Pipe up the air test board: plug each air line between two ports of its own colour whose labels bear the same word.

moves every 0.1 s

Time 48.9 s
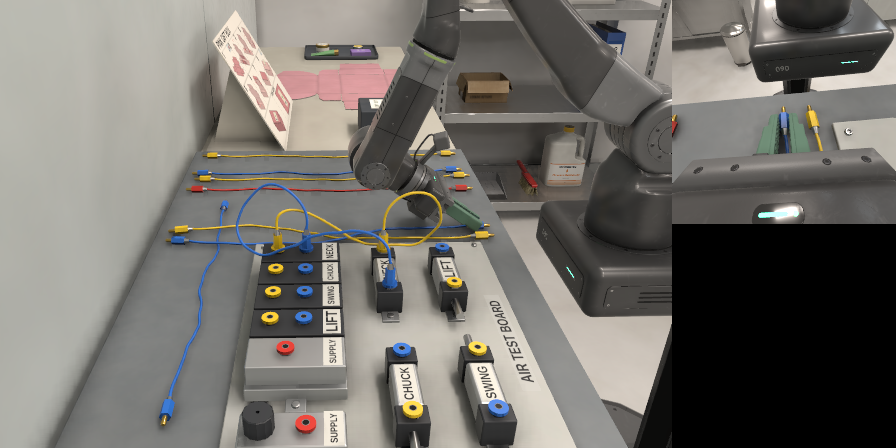C527 R563626496582558502502500400013e540505479

R494474493506505503500
R487462485511509506500
R480456477515514510500
R473455470518516513500
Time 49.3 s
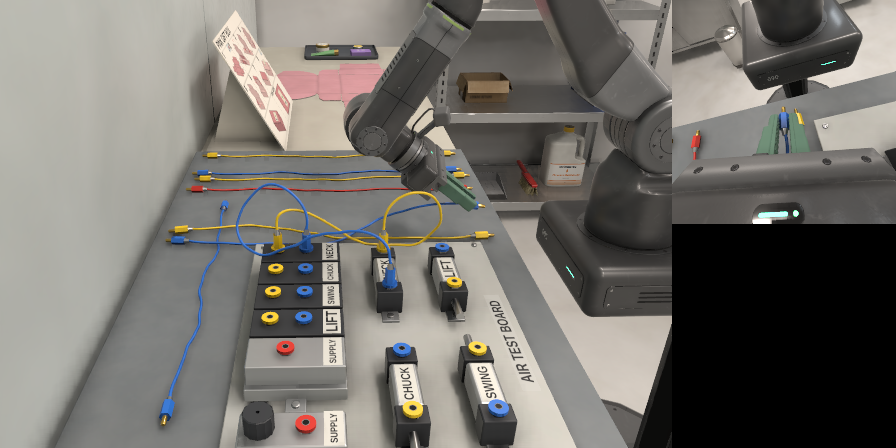C527 R557612490576565501488515402013e554492475

R470457466519517514500
R467460463519517514500
R467463461519517515500
R465467459519517516500
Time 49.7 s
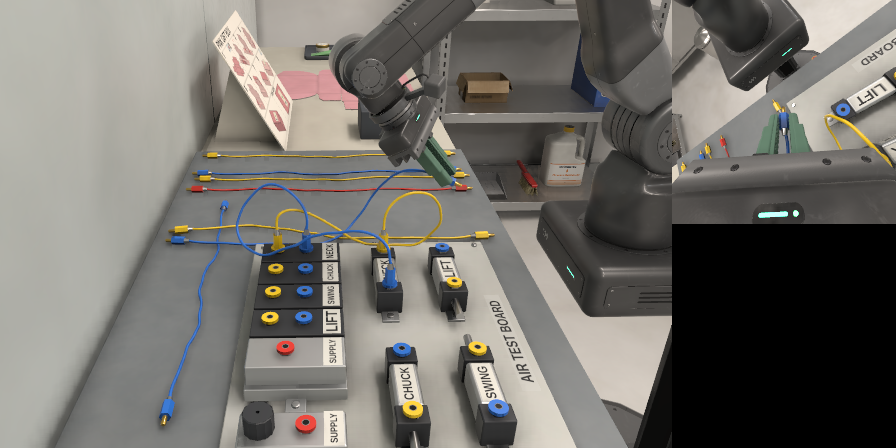C527 R543594474561579505460536416013e571481468

R464471457519517517500
R463477455518517517500
R462482453518518518500
R461490452518518519500
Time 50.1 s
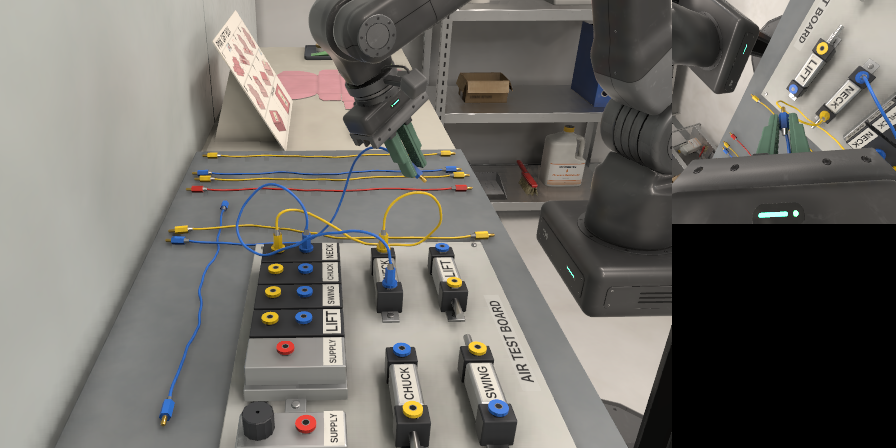C527 R527584454541590516431542441013e578479460

R461498452517518520500
R461508452517518520500
R461517454517518520500
R462528459518518521500
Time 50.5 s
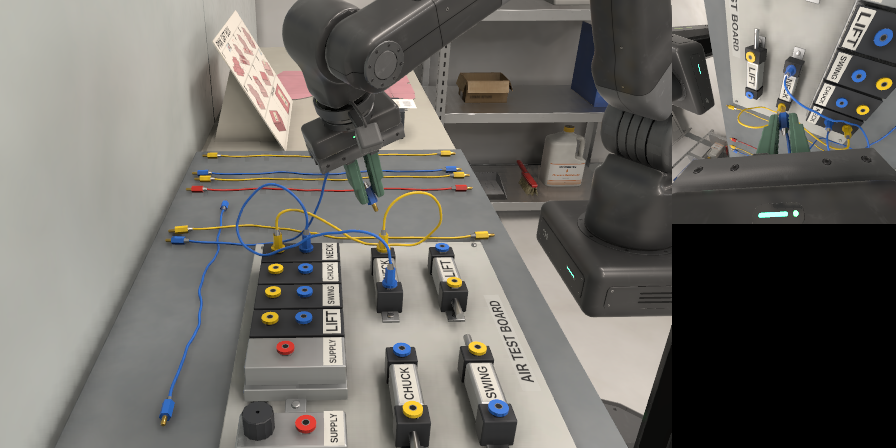C527 R510586433521593532408530473013e572486445

R464535469518517522500
R468536490517516520500
R472533511515515516500
R478523525511511510500
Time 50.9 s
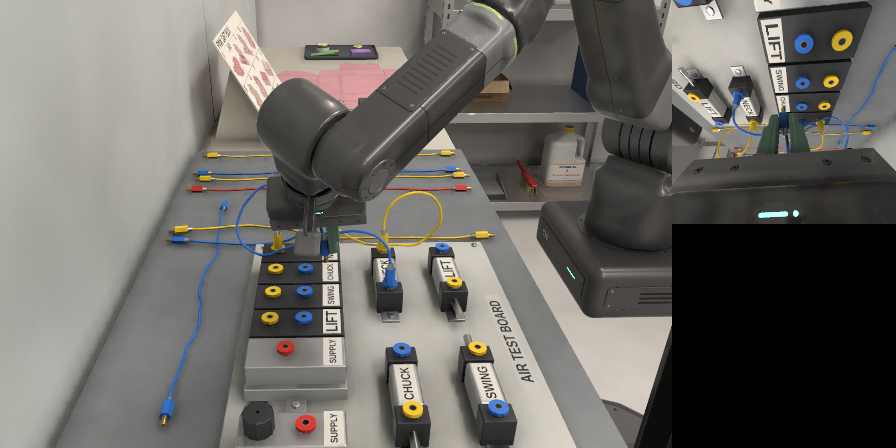C527 R495600427505586551400505502013e561500431

R484514529507506506500
R490507524504502503500
R495504517502501501500
R498502509
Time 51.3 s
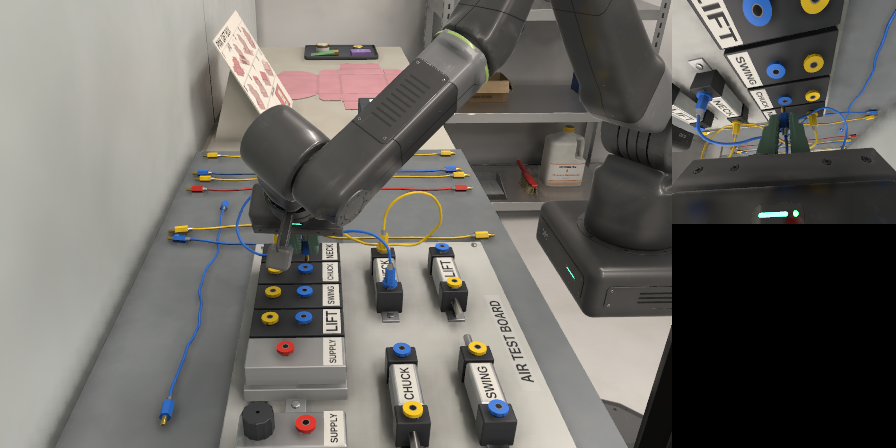C527 R490605436504582557400500508013e556503433

hold
hold
hold
hold
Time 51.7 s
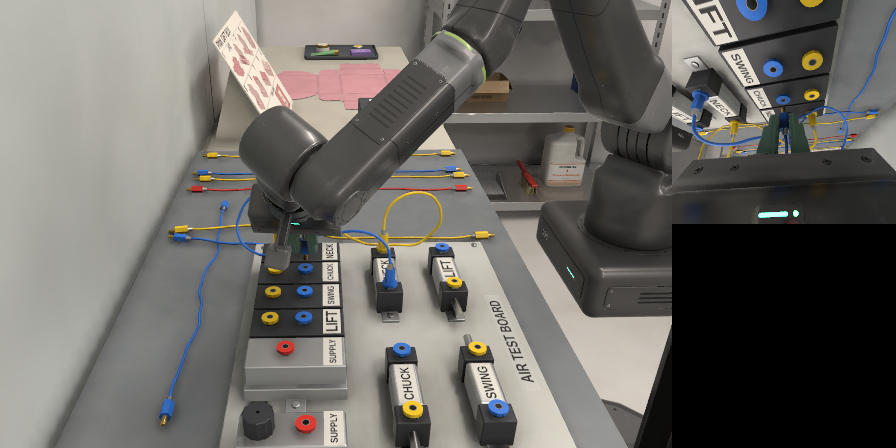C527 R490605437504582557400500508013e556503433

hold
R501499502
hold
hold
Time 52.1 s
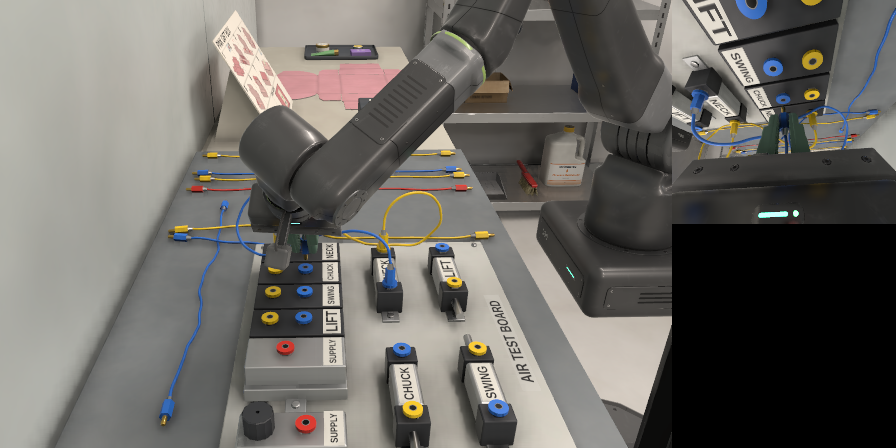C527 R490605437504582557400500508013e556503433

hold
R501503501
R501507501
R500508501
R500508501
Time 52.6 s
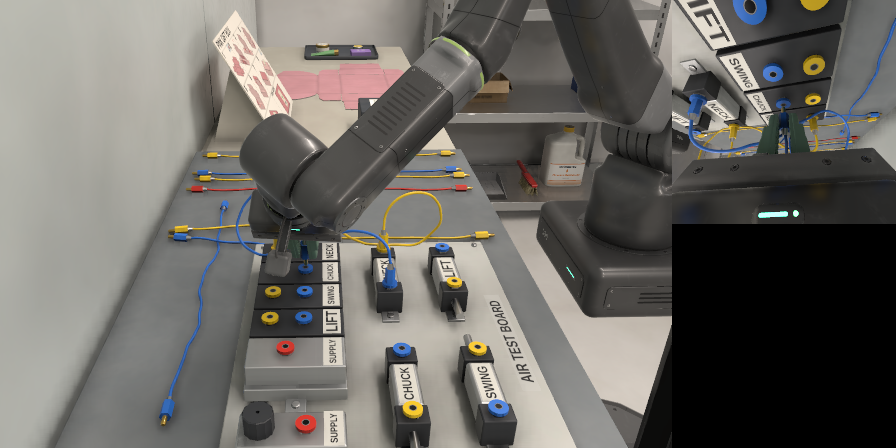C527 R490607437504582557400500508013e555505433

R501509501
R501510501
R501514501
R501516501
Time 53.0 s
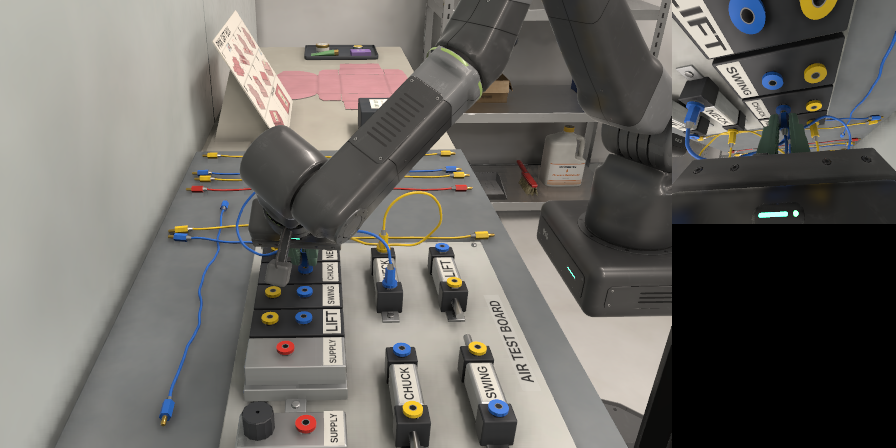C527 R490610437504581558400499508013e554507432

R501515501
hold
hold
R501504501
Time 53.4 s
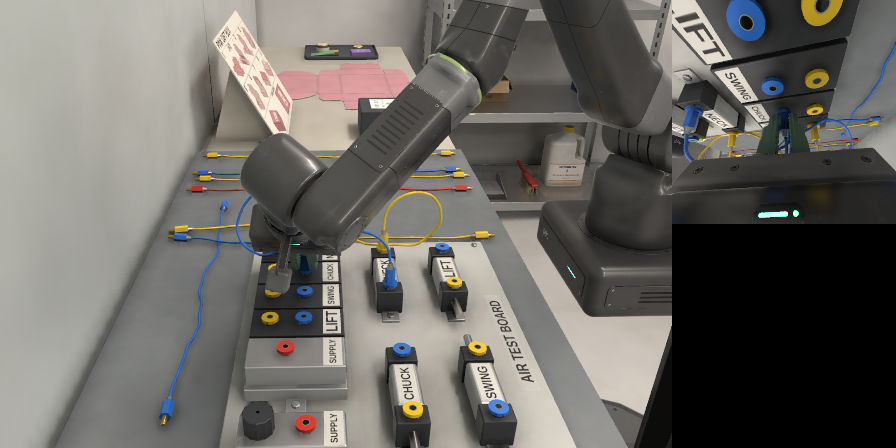C527 R490611437504581559400499508013e553508431

R501499501
R501498501
hold
hold
R501498501499500500515
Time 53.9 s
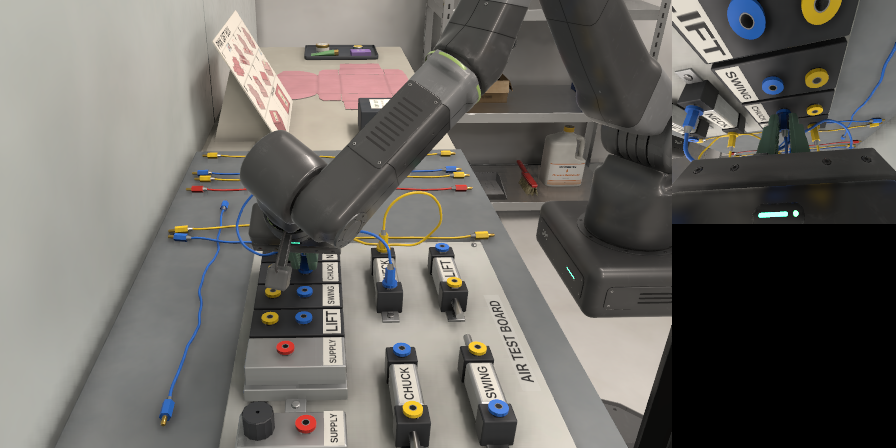C527 R490611437504582557400500508012e554507432

hold
hold
hold
hold
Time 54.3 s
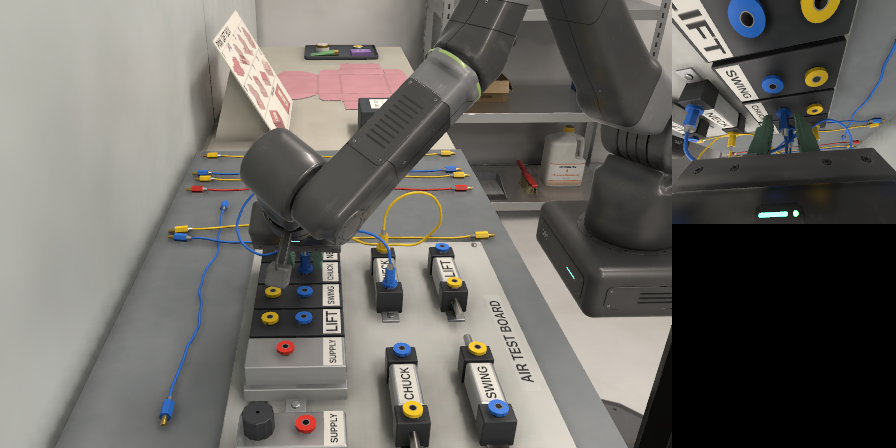C527 R490611437504582557400500508027e554506432

hold
R501494497501498500500
R500483489502494499500
R498474484503486497500
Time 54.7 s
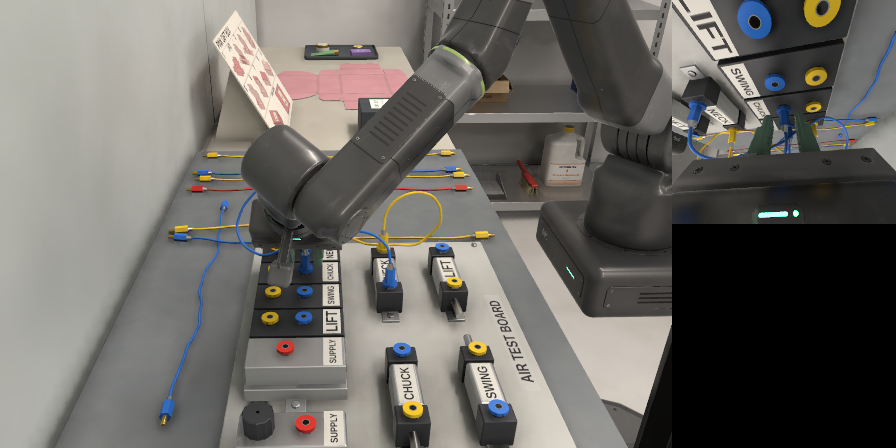C527 R489608435503581558400500504027e555505431

R495471485506477493500
R492471491509472490500
R489473499511470489500
R486476507512469488500
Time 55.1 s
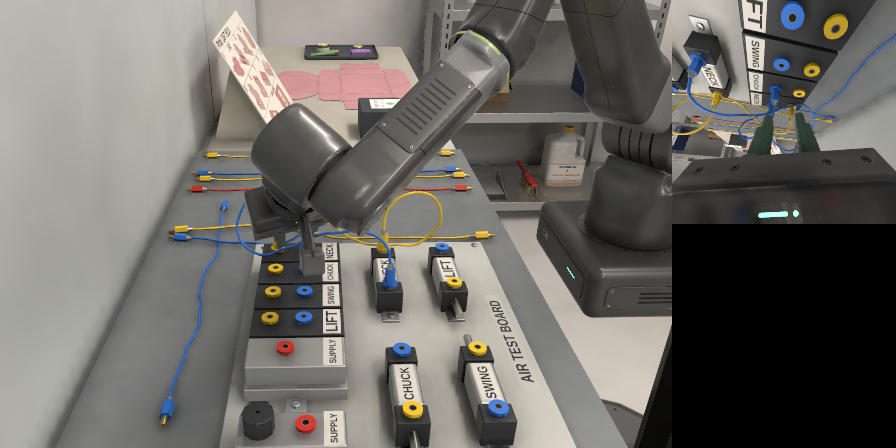C527 R486596430489574566407515467027e560503429

R484478512512469487500
R483480515513470486500
R482482518513471485500
R481485520514472485500
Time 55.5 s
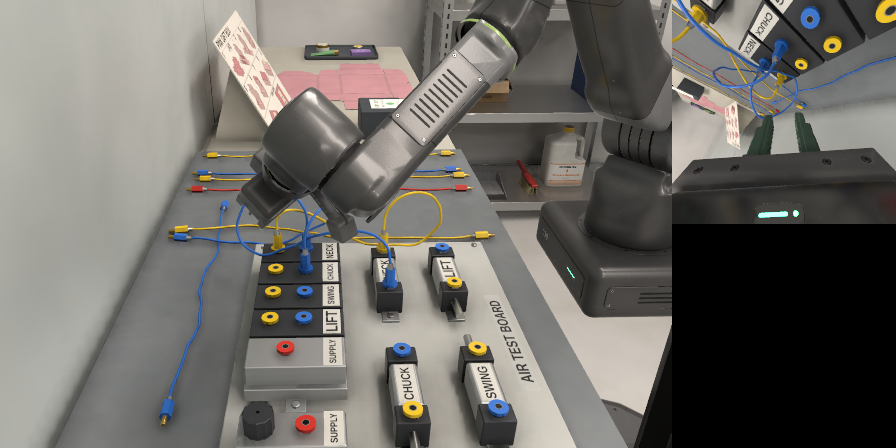C527 R478588436472566570436542436027e561499432

R480487522514472485500
R480490523515471485500
R479492523515472484500
R479494523515473484500
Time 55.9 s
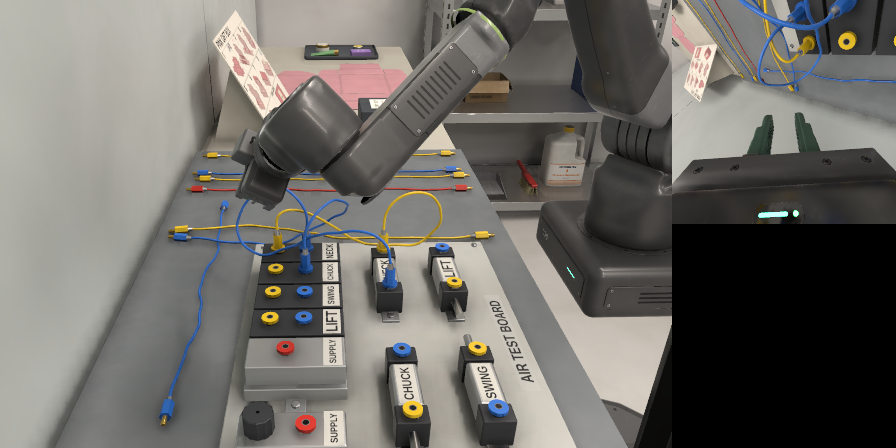C527 R469583445457558569478567429027e560497438

R478497524515472484500
R479500524516472485500
R479502524516473485500
R479504523517473485500
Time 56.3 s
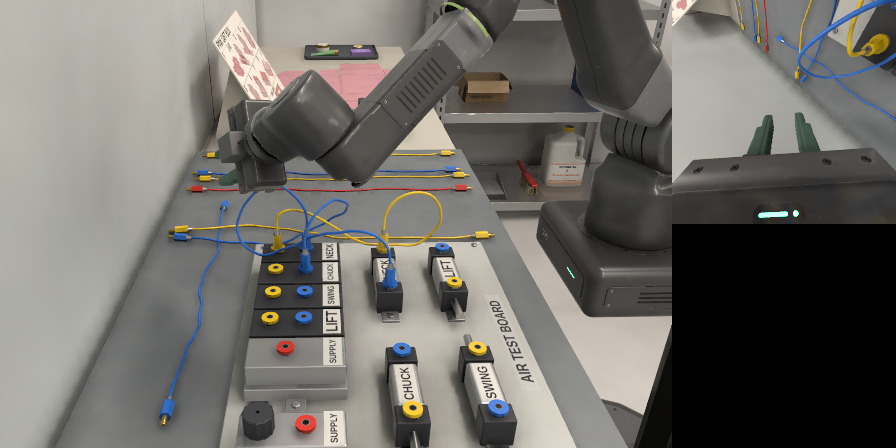C527 R459583455443555562522582448027e558495446

R479506524517473485500
R480509523517473485500
R481511522518473485500
R483514521518474486500
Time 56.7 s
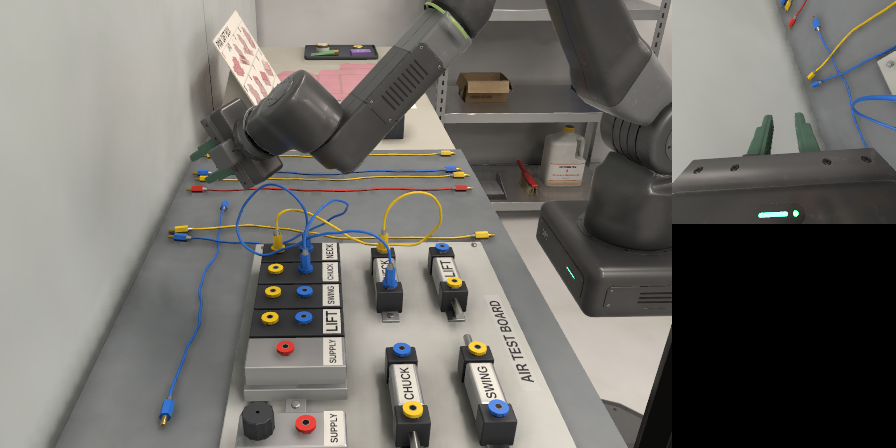C527 R450587465433554551556582486027e553495456

R485517520519474486500
R486520519519474487493
R487521518520474487500
R488522517520474487500
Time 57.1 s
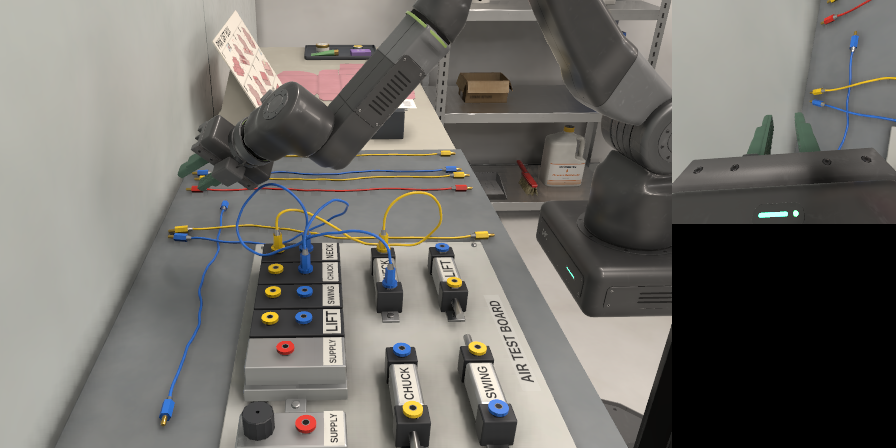C527 R443596473427555539567566533026e548498465

R489524516521475488500
R490524515522475489500
R490524513522475490500
R490522511522476491500
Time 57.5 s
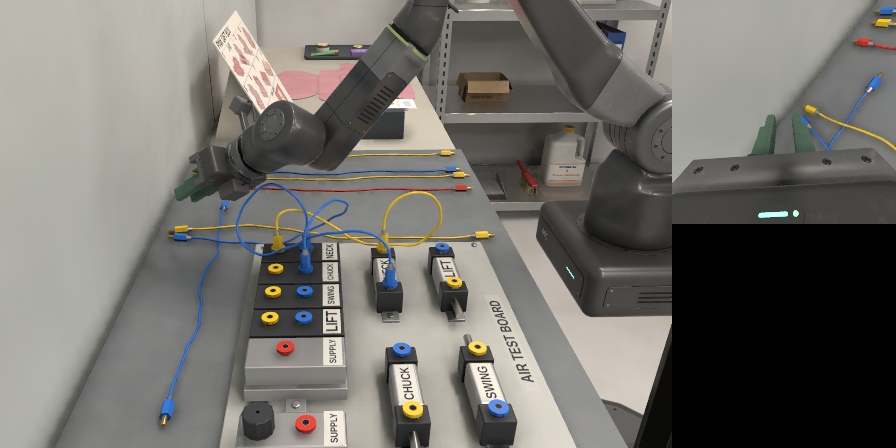C527 R438607479423557529556537574020e541504474

R491521509521478492500
R492518508518481494500
R494516506515484495500
R496514504511489497500
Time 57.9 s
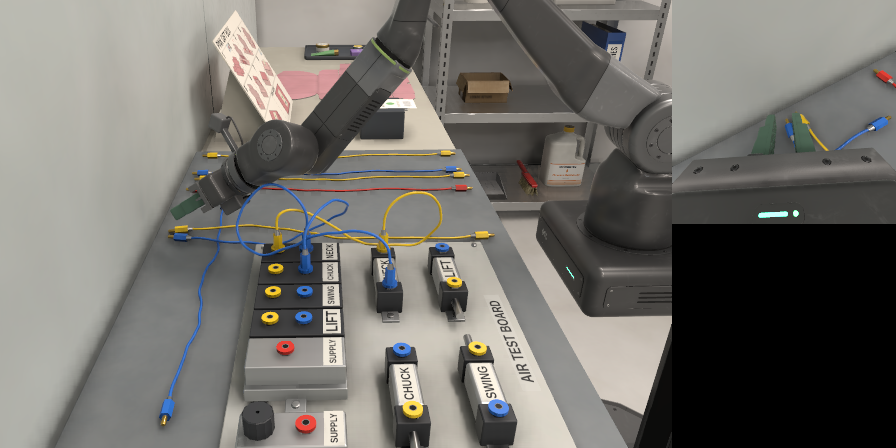C527 R434615483422558523533508594020e536510481

R497511503507493498500
R498507502504496499500
hold
hold
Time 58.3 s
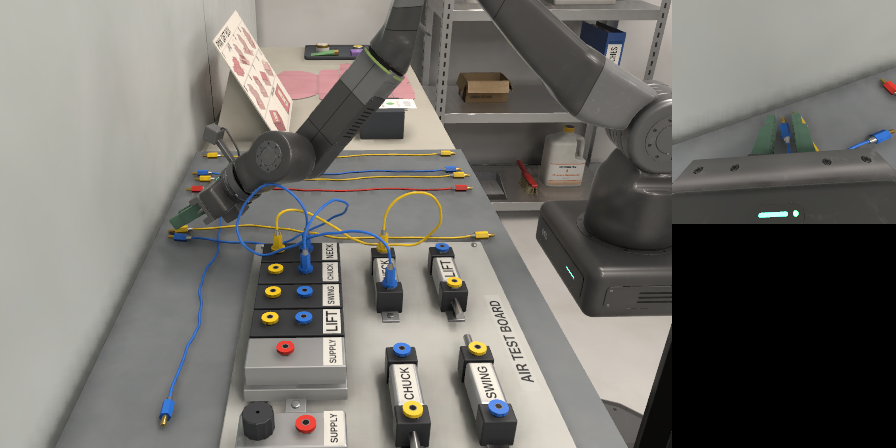C527 R433619484421557522527500596020e534513482

R501499499500500500500
hold
hold
R501507500500499500500
R501515500500498500500
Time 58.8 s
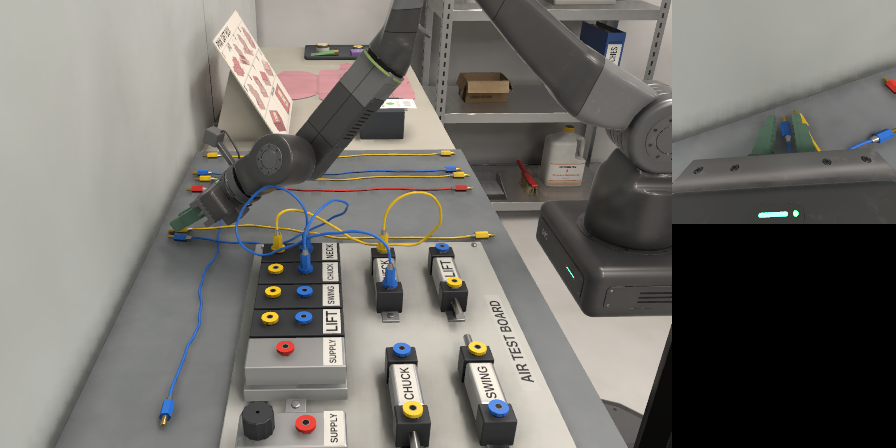C527 R433621483421558521526500597020e534513482

R501517500500498500500
R501514500
R501508500
R501504500500500500480
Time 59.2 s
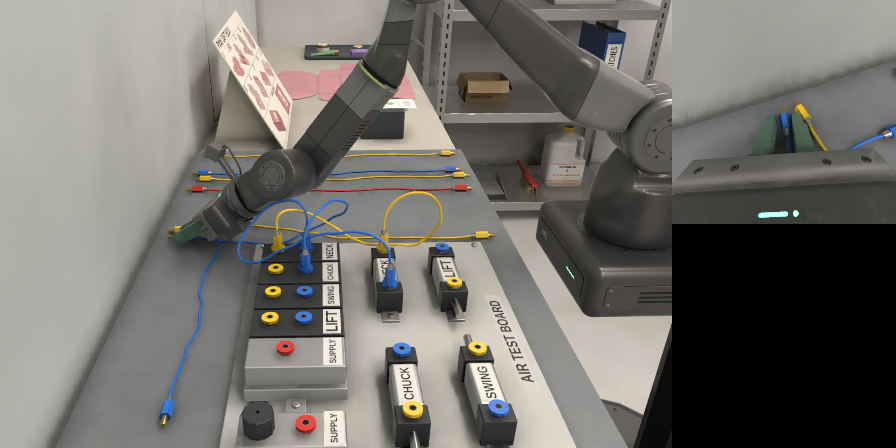C527 R433627483421557520524500597020e531517484

hold
hold
hold
hold
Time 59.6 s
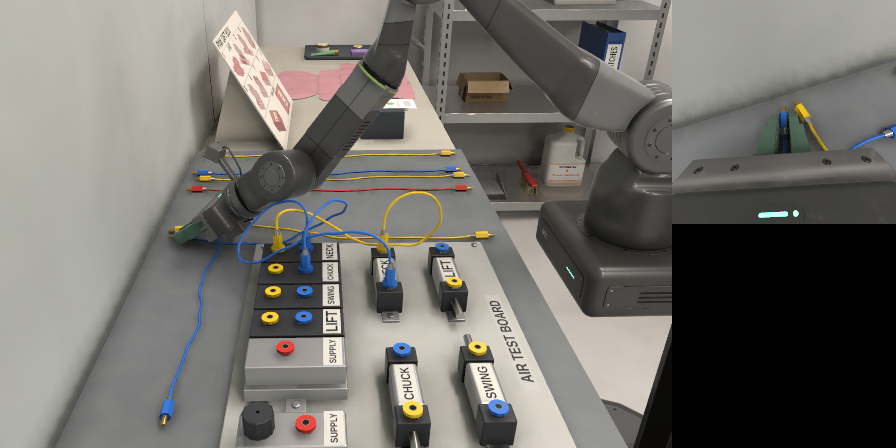C527 R433627483421558520524500597013e531518484

hold
R501497500499501500500
R503486497496503501500
R506472494491507503500
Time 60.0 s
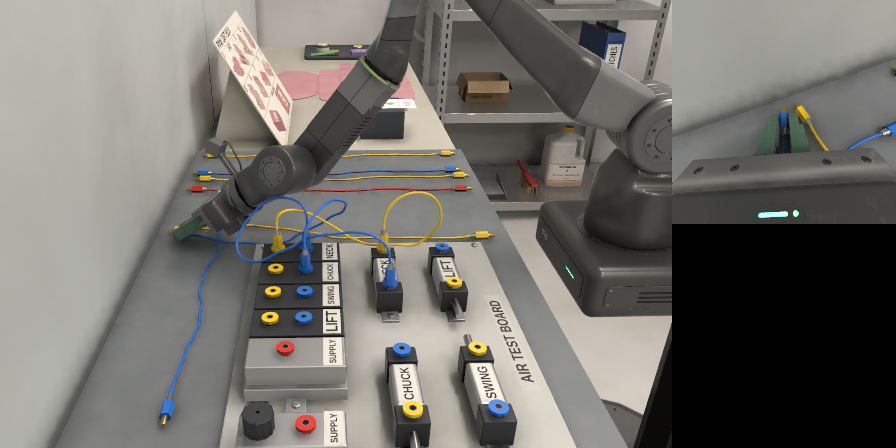C527 R434623483421558520527505596013e532516483

R510459490484513505500
R513451487478519507500
R515449485475522509500
R517452483475523510500
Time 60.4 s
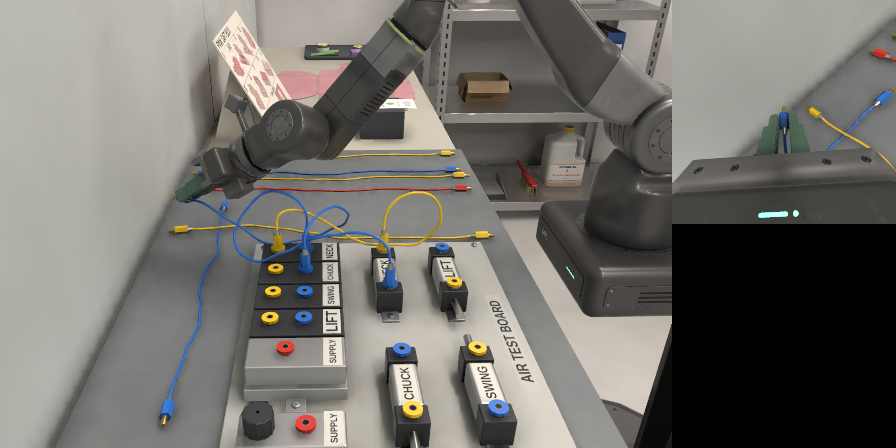C527 R439603477420556523550539578013e542502477

R519456481475523510500
R522460478475522510500
R526464474475523511500
R529469471475523511500
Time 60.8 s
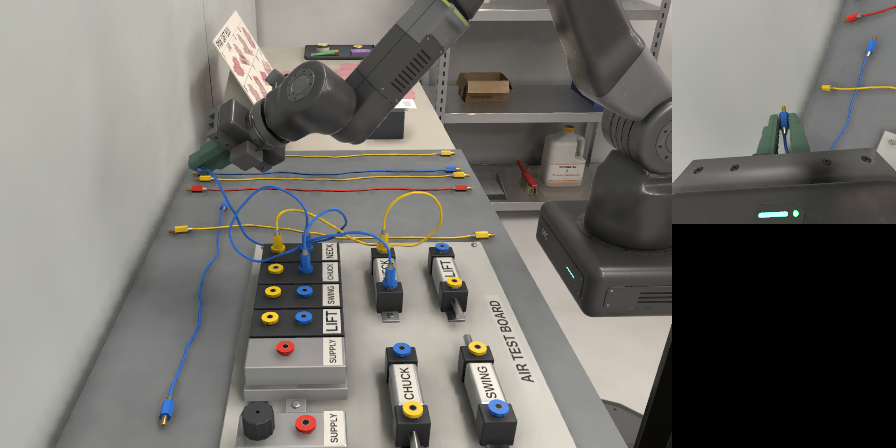C527 R449586466421553530561570537013e555491468

R532476468475523510500
R534481465475523509500
R537487462475523509500
R540491461475523509500
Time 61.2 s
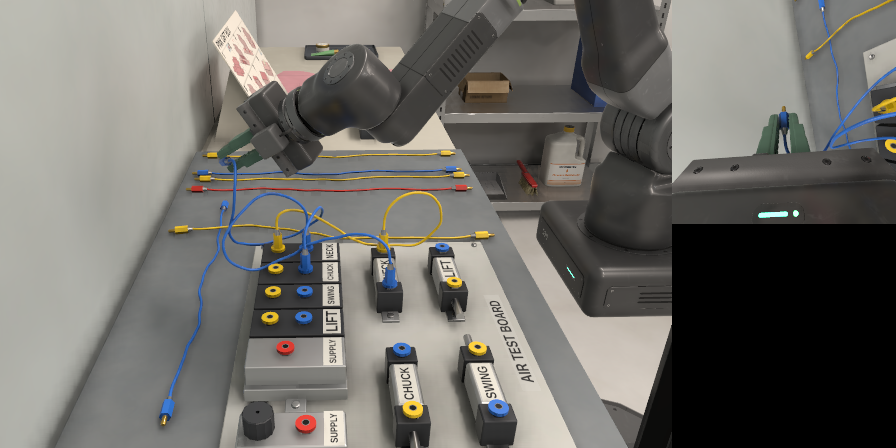C527 R464579451425555536554583487013e567485457

R542496460475523508500
R542499459475524508500
R543504458474524507500
R544507458474523507500
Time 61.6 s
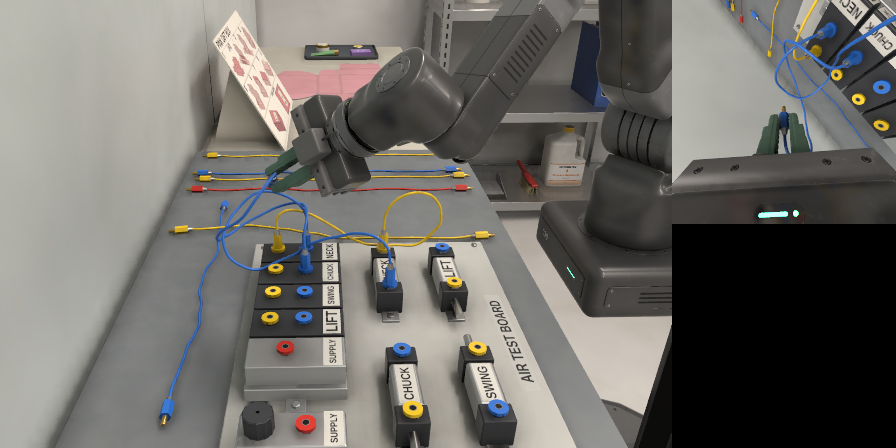C527 R483580433431561539532574440013e577482447

R544509459475524507500
R543511459475524507500
R542514460475524507500
R541516461475525506500
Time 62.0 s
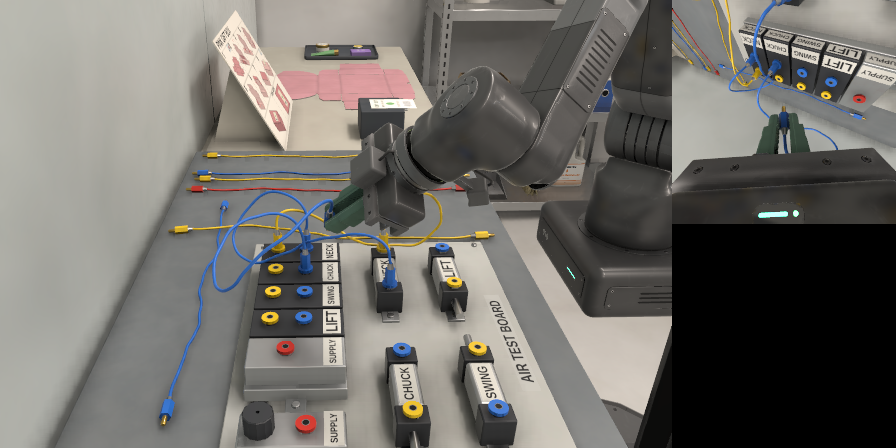C527 R501585415438569539498547412013e585482438

R539518462475526505500
R537520464476526505500
R532524469478524505500
R527527474480522504500
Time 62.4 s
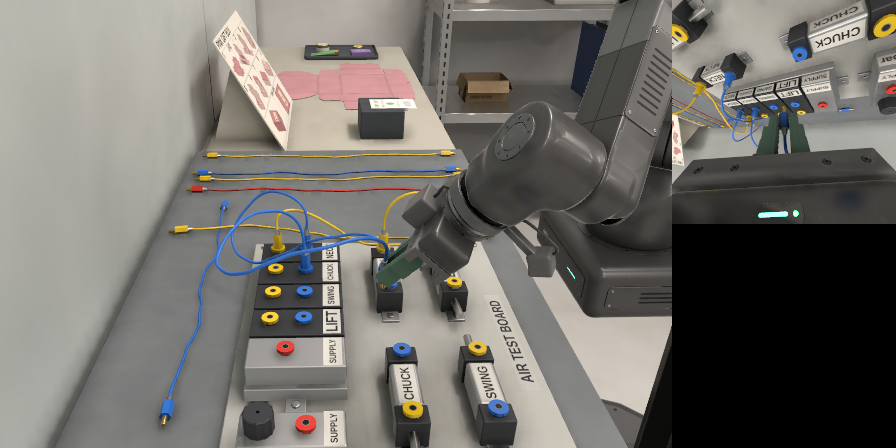C527 R516595400447577535461515409013e590485429

R519528482484519502500
R511528489488515501500
R505523495492509500500
R502516499496505499500
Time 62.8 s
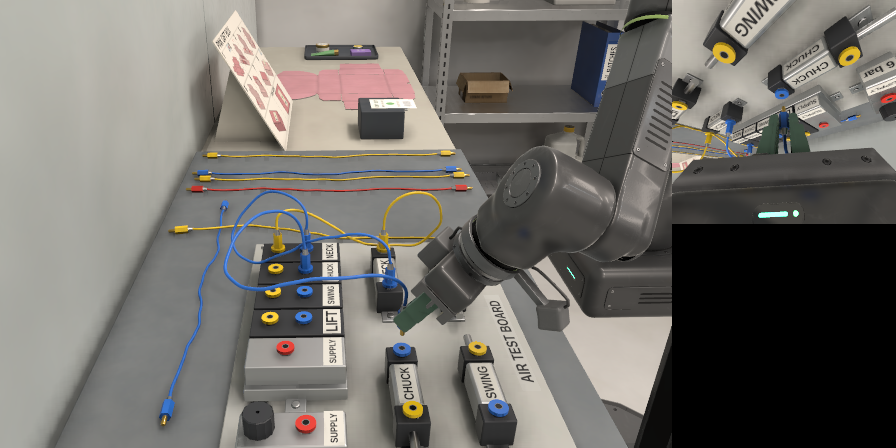C527 R521606396452582533444501417013e589489422

R500508502
R500502501
hold
hold
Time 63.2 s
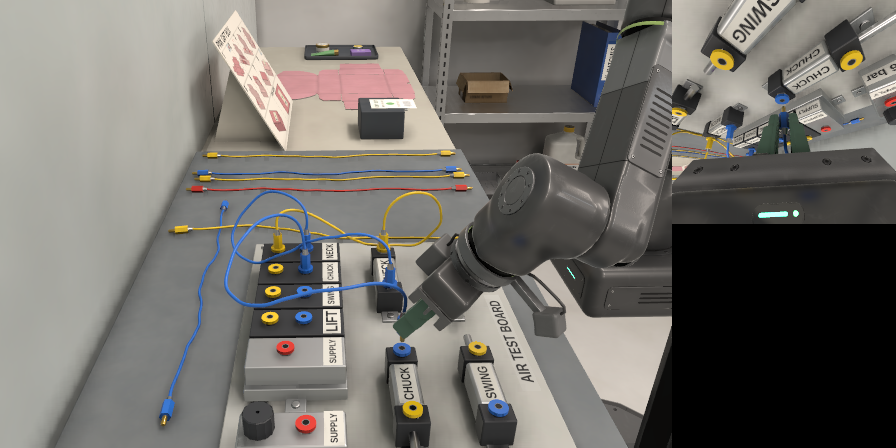C527 R521607396453582533443501418013e588491421

hold
hold
hold
hold
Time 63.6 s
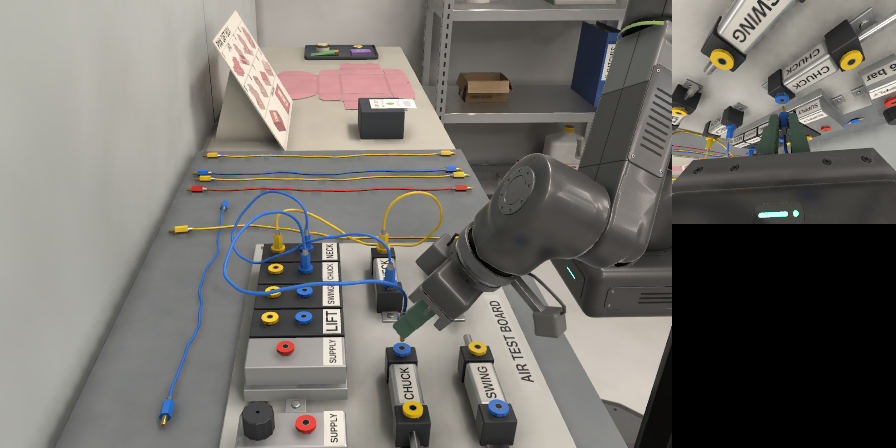C527 R521607396453582533443501418013e588491421

hold
hold
hold
hold
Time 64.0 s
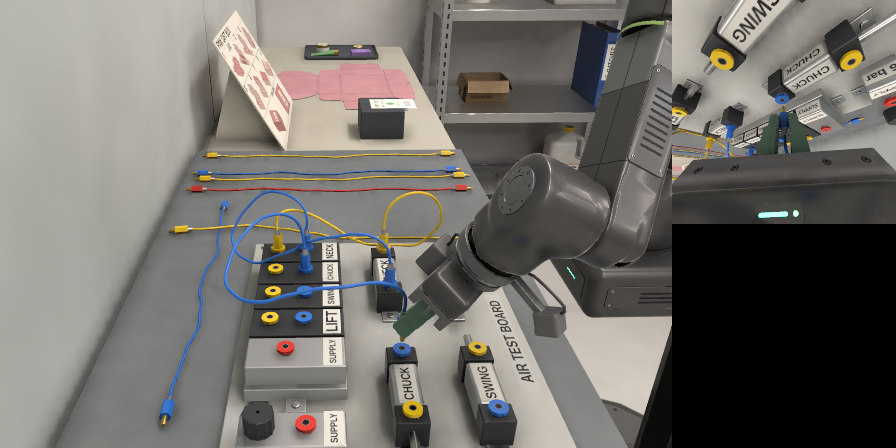C527 R521607396453582533443501418013e588490421

R501503502
R501506502
R501508502
R500509501
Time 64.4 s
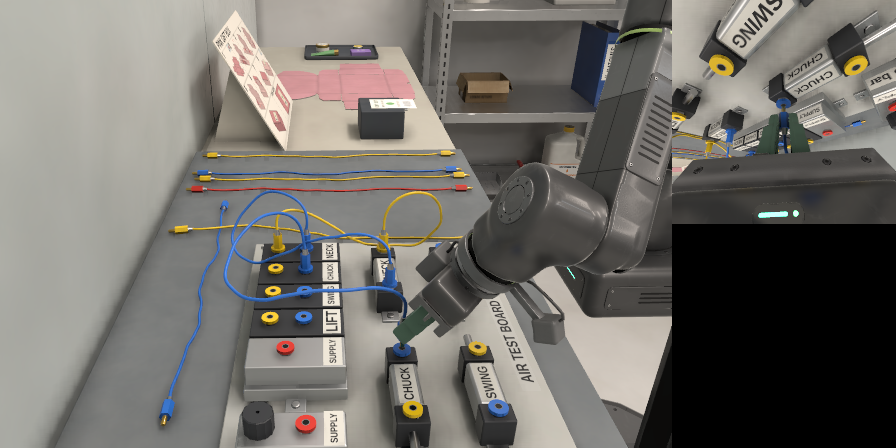C527 R521610396453582533443501418013e587491420

R500509501
R500510501
R500512501
R500514501
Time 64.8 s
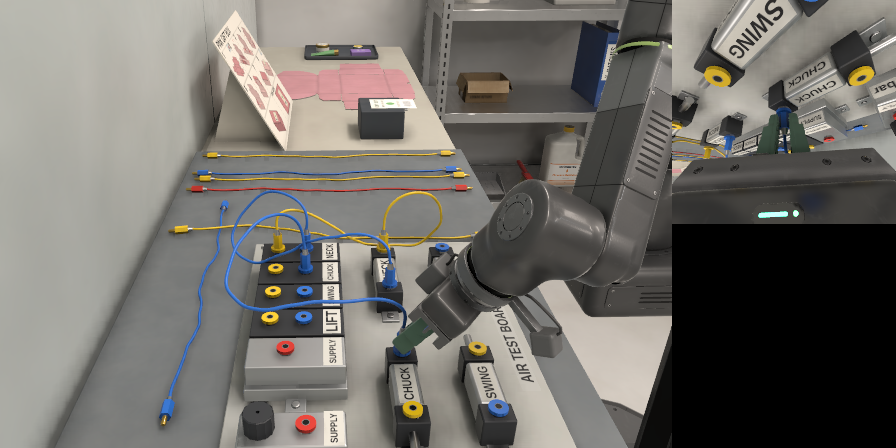C527 R521613396452581533443500418013e586494418

R500511501
R500511501
hold
hold
R500504501
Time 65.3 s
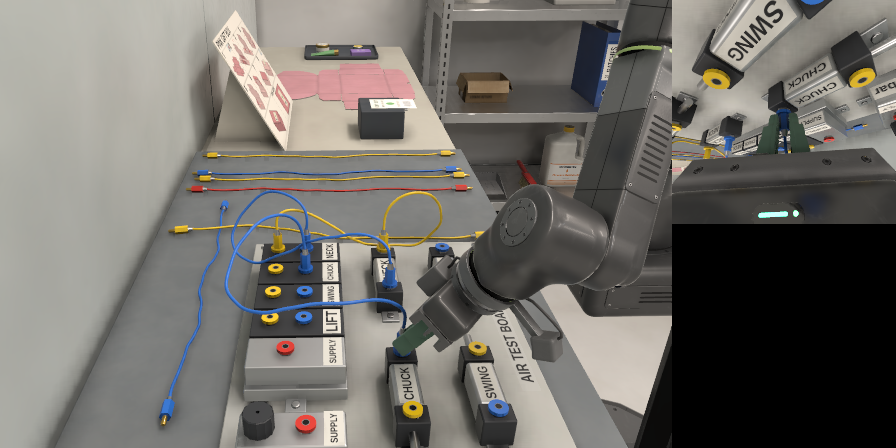C527 R521614396452581534443500418013e586494417

R501499501
R501498501
hold
hold
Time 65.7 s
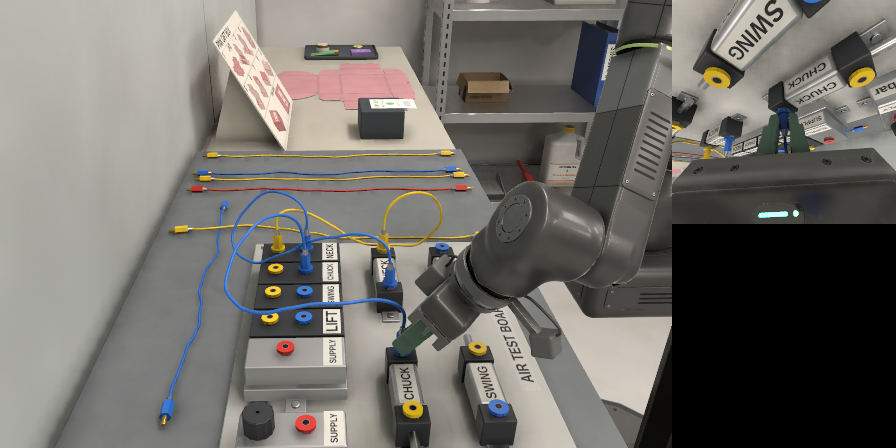C527 R521614396453582533443501418013e586494418

R501498500499500500515
hold
hold
hold
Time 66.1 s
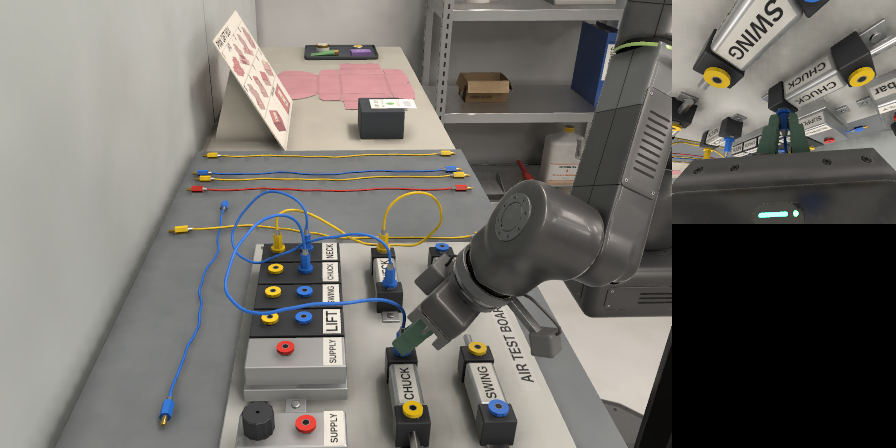C527 R521614396453582532443500418016e586494418

hold
R501499501
R501498501
R507488497500499500500
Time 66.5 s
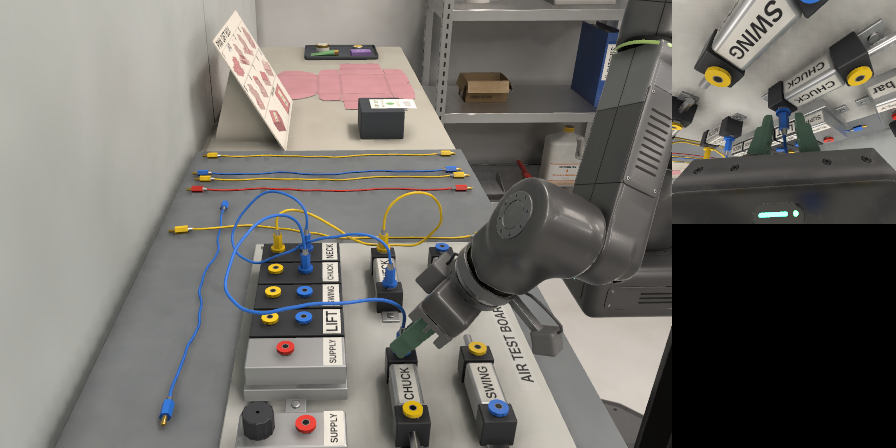C527 R521613396453582532443500418028e586493419

R515475494499498498500
R523461501498497491500
R528455514498495483500
R527457532499494478500
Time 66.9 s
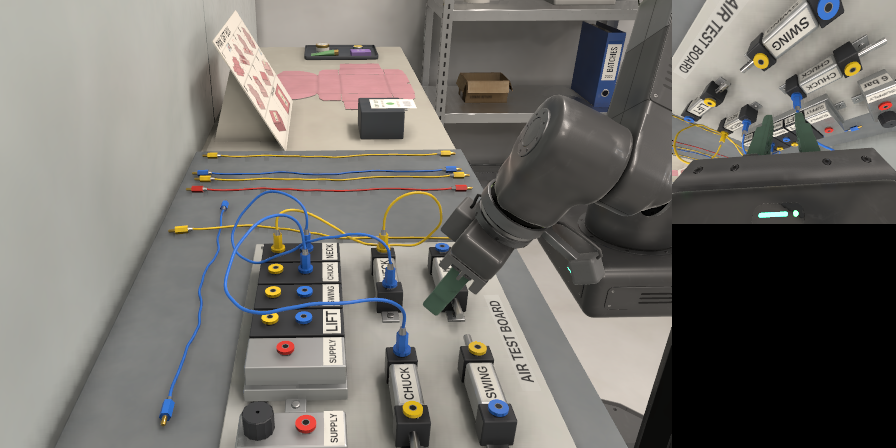C527 R531596398466590528449507414028e595483430

R523464548499494474500
R520473559498494473500
R520481563497493473500
R520490565497493472500
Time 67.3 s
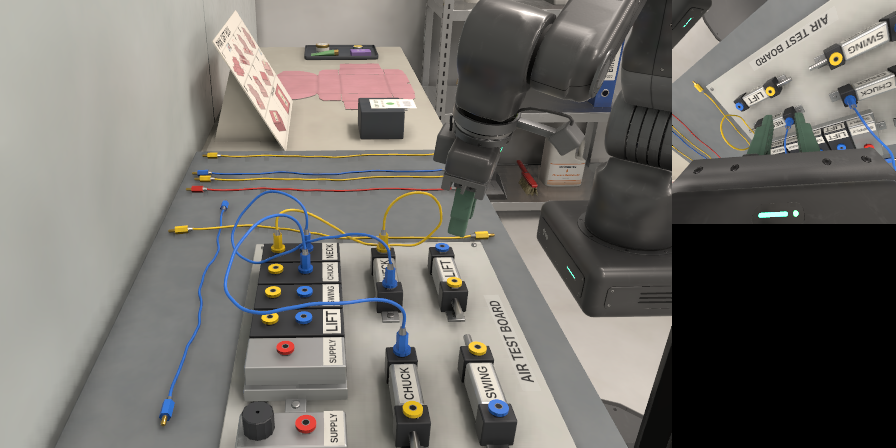C527 R540586423500597522464521409028e599473451

R520498566496493472497
R520506566495493473500
R521513565494492473500
R521520563494492473500
